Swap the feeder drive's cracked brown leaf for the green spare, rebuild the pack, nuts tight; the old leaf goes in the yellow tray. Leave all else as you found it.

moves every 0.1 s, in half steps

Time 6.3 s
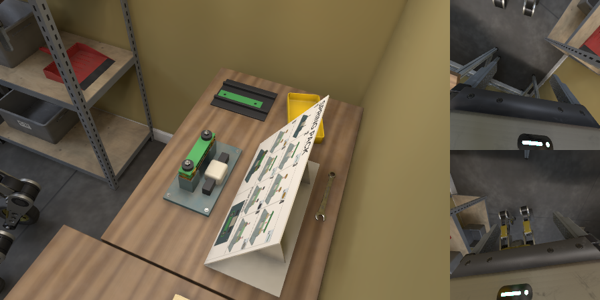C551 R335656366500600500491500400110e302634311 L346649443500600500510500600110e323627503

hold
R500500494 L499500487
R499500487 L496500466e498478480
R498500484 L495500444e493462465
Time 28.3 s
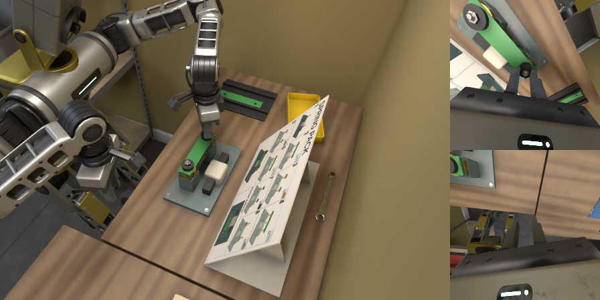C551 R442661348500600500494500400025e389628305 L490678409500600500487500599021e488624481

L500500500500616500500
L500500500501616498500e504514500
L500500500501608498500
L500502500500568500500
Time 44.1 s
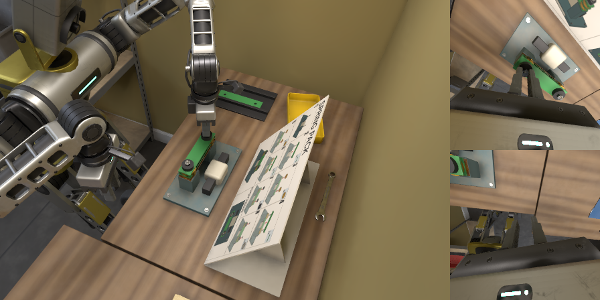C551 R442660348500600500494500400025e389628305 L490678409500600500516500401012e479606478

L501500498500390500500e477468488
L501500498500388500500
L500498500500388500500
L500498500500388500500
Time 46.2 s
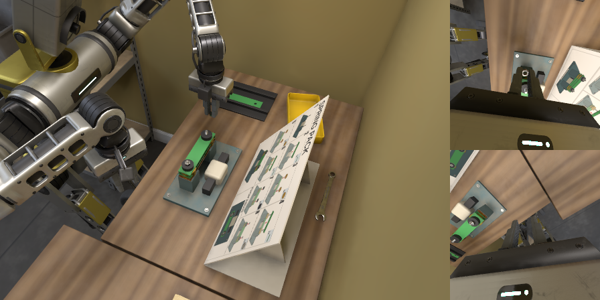C551 R449661355500600500421500439025e396622308 L493676426500600500588500452012e473601492

R526504526500594500500e524478516 L511550563501554498500e526562569
R528504527500602500500e525476519 L511562558501556498500e521560560
R528504527500606500500e526474521 L508570549500556500500e521564550
R530504527500608500500e525472523 L507574535500554500500e518560535
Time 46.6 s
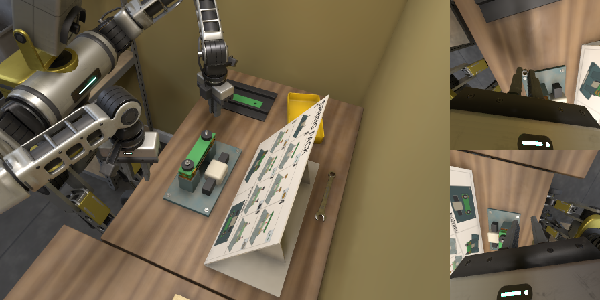C551 R454662360500600500400500498025e402617313 L495687437500600500565500424012e479614506

R530504527500608500500e524472525 L505572526500552500500
R530504527500608500500e524472527 L502564516500546500500
R530504527499608497500e523470529 L501554507500536500500e513536505
R530504527498608499500e524472531 L501540503501520498500e512534503
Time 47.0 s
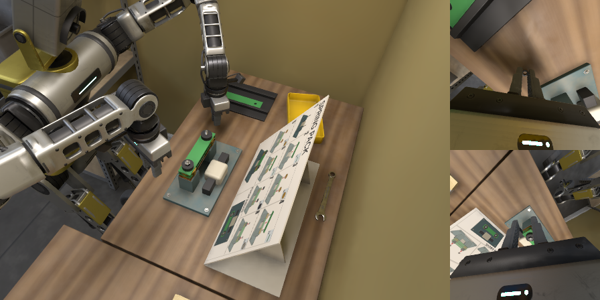C551 R462663366500600500438500578025e408610319 L496703442500600500530500405012e482623508

R530504527500608500500e523472533 L500526500e507524503
R529504529500608500500e520470536 L500512500500500500500
R528502527501608498500 L500504500499500502514
R528504527500604500500
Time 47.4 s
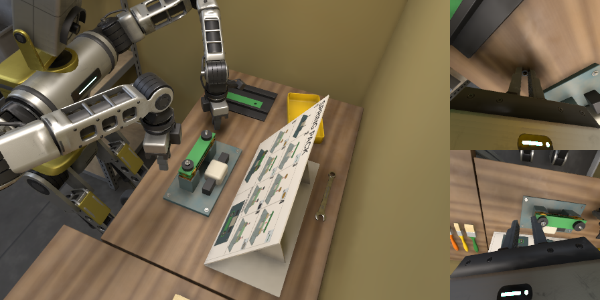C551 R468664372500600500514500599025e413604327 L496706442500600500527500404026e483627509

R528504527500598500500 L500500500
R525504523498588499500
R522502520498580499500e511476537 L500496500
R518502518500572500500e509478536 L500486500
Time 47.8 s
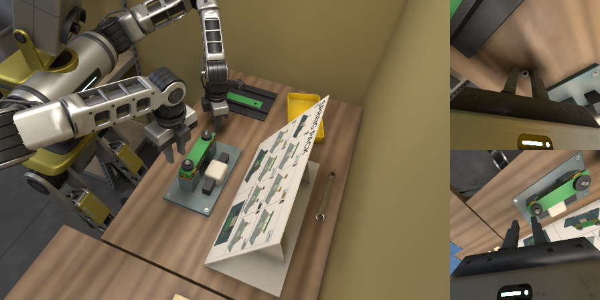C551 R474665377500600500573501568025e417600335 L496706442500600500527500404026e483627509

R518502518501568498500 L500476500500502500528
R517502516500564500500 L500474500501514498500
R516502513500556500500 L501478503501526498500
R513502512500544500500 L500480504500536500500
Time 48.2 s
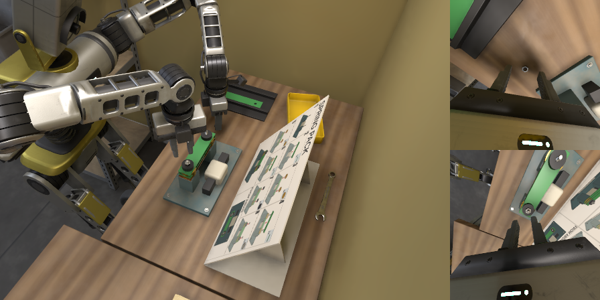C551 R477665381500600500595500532025e419596342 L496702442501600500520500402054e482625510

R509500510500532500500 L502478505500544500500
R504500506500518500500 L502474505500552500500
L503472508500558500500
L505468509500564500500
